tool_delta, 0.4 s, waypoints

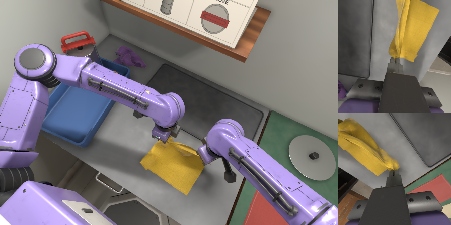R 159 671 166, 0 100 -1, 89 0 46, 2. L 12 671 243, 0 100 0, -47 0 -88, 3. Base. Camera 798, 4 89 45, 100 -4 0

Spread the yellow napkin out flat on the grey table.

R519517521499501499498 L494470522500500502497 B500500500
